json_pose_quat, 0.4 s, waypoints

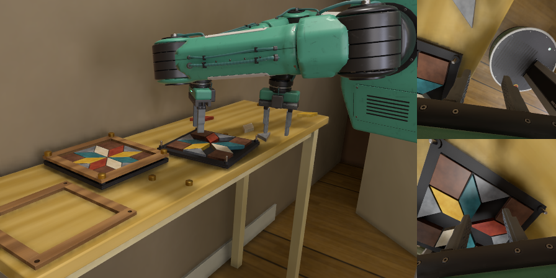R 587 100 923, 0 0 -100, 80 -60 0, 52. L 394 -33 926, -1 0 -100, -93 -38 0, 52. Base. Camera -171 976 1280, 60 -73 -33, -76 -64 4
{"right": {"position": [0.587, 0.100, 0.923], "rotation": [0.001, 0.895, 0.445, 0.002], "gripper": 0.052}, "left": {"position": [0.394, -0.033, 0.926], "rotation": [0.000, -0.830, 0.558, 0.004], "gripper": 0.052}, "base": [0.000, 0.000, 0.000]}

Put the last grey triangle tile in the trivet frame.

{"right": {"position": [0.681, -0.019, 0.925], "rotation": [0.002, 0.922, 0.388, -0.001]}, "left": {"position": [0.443, -0.076, 0.926], "rotation": [0.000, -0.830, 0.558, 0.003]}}
